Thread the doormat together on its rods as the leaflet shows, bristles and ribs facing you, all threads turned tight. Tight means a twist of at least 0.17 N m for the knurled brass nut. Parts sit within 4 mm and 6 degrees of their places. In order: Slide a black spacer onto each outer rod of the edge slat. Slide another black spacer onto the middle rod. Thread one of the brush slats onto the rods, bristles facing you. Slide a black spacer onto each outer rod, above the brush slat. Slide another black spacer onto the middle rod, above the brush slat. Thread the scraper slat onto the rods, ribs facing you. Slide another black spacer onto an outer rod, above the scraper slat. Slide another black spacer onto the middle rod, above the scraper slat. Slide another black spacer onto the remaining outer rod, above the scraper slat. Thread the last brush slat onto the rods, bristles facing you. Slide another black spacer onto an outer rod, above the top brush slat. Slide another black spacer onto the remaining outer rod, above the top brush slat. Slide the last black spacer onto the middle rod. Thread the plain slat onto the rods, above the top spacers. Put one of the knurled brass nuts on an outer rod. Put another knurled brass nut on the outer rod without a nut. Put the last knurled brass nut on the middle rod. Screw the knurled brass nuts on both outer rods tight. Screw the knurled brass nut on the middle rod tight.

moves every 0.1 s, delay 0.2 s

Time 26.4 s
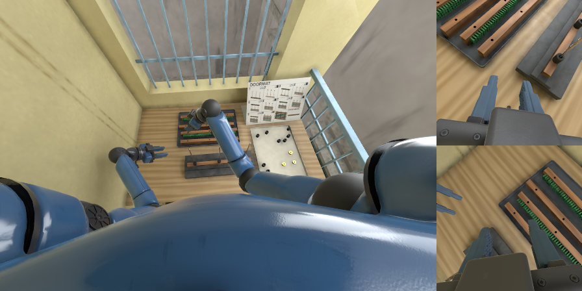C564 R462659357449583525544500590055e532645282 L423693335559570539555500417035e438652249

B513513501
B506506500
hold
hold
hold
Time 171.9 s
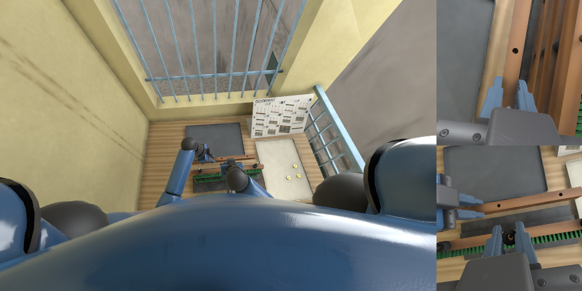C563 R512676311495584554600500510020e577647233 L491701326543590504509500400021e445653246

hold
R500500499
hold
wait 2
R500506500
R500513500
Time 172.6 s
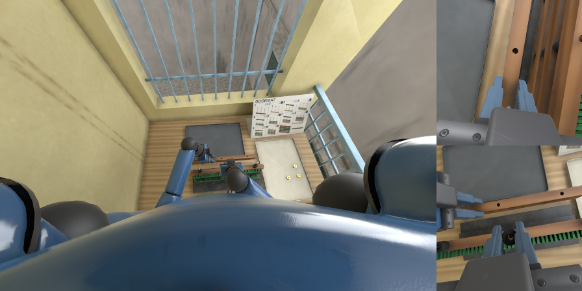C563 R512677311495584554600500510020e577647233 L491701326543590504509500400021e445653246

R500519500
R500523500
R500523499
R501519499
R500514500
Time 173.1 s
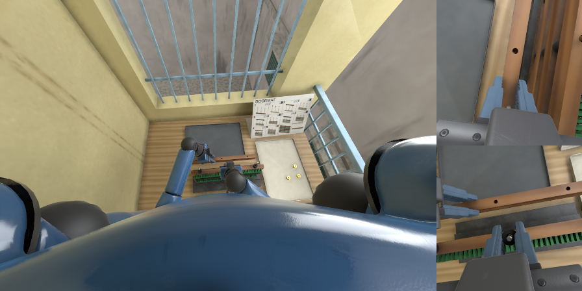C563 R512687311495584554600500509020e579646232 L491701326543590504509500400021e445653246

R500509500500500500515
hold
hold
hold
R500500500
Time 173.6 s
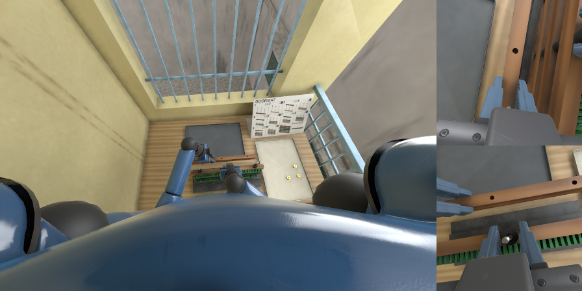C563 R512691311495584554600500510035e579646232 L491701326543590504509500400021e445653246

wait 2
R500491494
R501480489
R502468489497499500500
R504460494493499500503
R514462508491502499500
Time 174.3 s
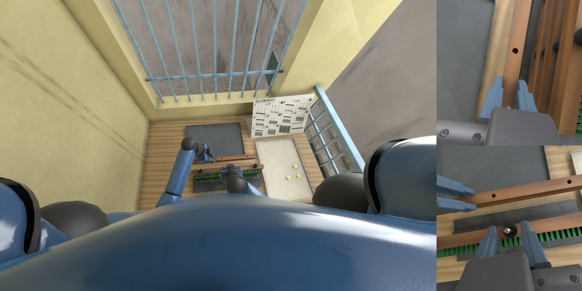C563 R512683307495585553599500510035e581645232 L491701326543590504509500400021e445653246

R527471521491506499500
R538487526493509499500
R545503527495510499500
R548513524497511500500
R550519520498512500500
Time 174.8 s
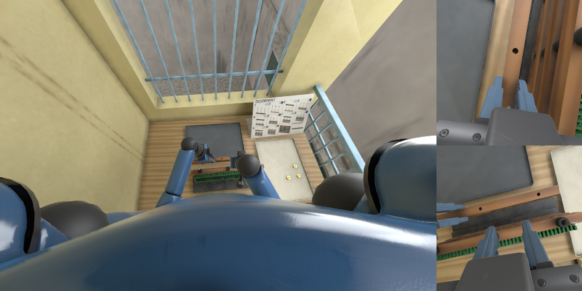C564 R528672317500591540600500499038e565649228 L492701326543590504509500400021e446653246

R550523517498512499500
R549525515497511499500
R548526512497511500500
R548528509498511500500
R548531506498511500500
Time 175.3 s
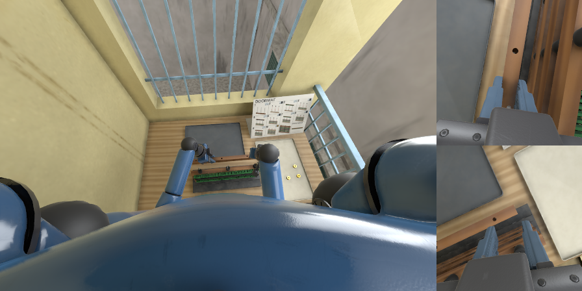C563 R554685326507594535598501479038e552650228 L491701326543590504509500400021e445653246

R547532504497511500500 L500498499
R547532500497511500500 L502491497
R546533498498511500500 L504483494
R545534496498511500500 L506474490
R544533494498511500500 L507467487
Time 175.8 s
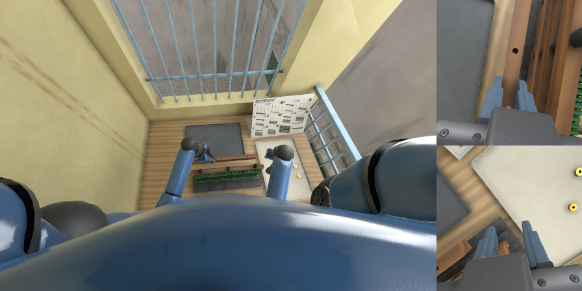C563 R577700327511595529592501461038e546651234 L492699325543590504509500400021e445653246

R539529493499510500500 L508462486
R533525494500508499500 L508460486
R525518496500506499500 L508459486
R516512497500504499500 L508460485
R508506499 L507469483
